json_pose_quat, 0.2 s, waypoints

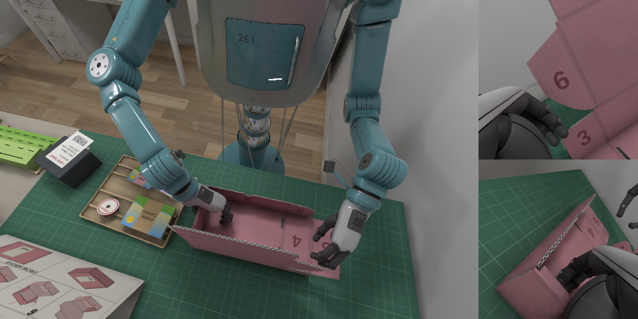R 518 -78 22, 15 -11 -98, 5 99 -10, 60, tips 15 10 124, 21 83 125, 4 85 125. L 572 198 95, 22 -31 -93, -96 9 -26, 28, tips 15 -25 124, 21 -68 125, 5 -68 125. Base. Camera 688 27 630, -51 -7 -86, -16 99 1
{"right": {"position": [0.518, -0.078, 0.022], "rotation": [0.079, 0.022, 0.995, -0.053], "gripper": 0.060, "thumb": [0.015, 0.010, 0.124], "index": [0.021, 0.083, 0.125], "middle": [0.004, 0.085, 0.125]}, "left": {"position": [0.572, 0.198, 0.095], "rotation": [0.019, 0.648, -0.737, 0.193], "gripper": 0.028, "thumb": [0.015, -0.025, 0.124], "index": [0.021, -0.068, 0.125], "middle": [0.005, -0.068, 0.125]}, "base": [0.000, 0.000, 0.000]}

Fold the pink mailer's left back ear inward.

{"right": {"position": [0.517, -0.078, 0.011], "rotation": [0.078, 0.022, 0.995, -0.054], "thumb": [0.015, 0.010, 0.125], "index": [0.021, 0.085, 0.125]}, "left": {"position": [0.603, 0.224, 0.062], "rotation": [0.058, 0.652, -0.733, 0.182], "thumb": [0.015, -0.026, 0.124], "index": [0.021, -0.067, 0.125]}}
